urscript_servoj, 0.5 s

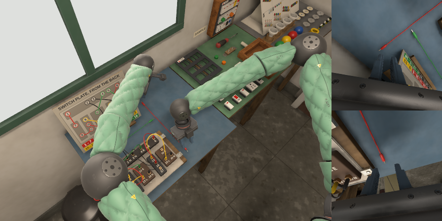R joints 112 36 -123 113 -60 72 69, 631 -114 56, -35 4 -94, -12 -99 0, 36. L joints 106 4 -116 64 -68 75 -89, 939 -112 115, 4 3 -100, -60 80 0, 17. Torso joints 581. Base. Camera 394 245 1028, 38 -35 -86, -66 -75 2
servoj([1.9498, 0.6312, -2.1456, 1.9745, -1.0506, 1.2516, 1.2051]) # right
rq_move(171) # right
servoj([1.8489, 0.0777, -2.0329, 1.1233, -1.1819, 1.3086, -1.5616]) # left
rq_move(216) # left
set_torso([0.581])
set_base([0.000, 0.000, 0.0000])

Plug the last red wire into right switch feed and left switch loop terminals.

servoj([1.7938, 0.6050, -2.1094, 1.7887, -0.7779, 1.4415, 1.0525]) # right
servoj([1.8493, 0.0780, -2.0330, 1.1242, -1.1820, 1.3084, -1.5611]) # left
set_base([0.000, 0.000, -0.0003])
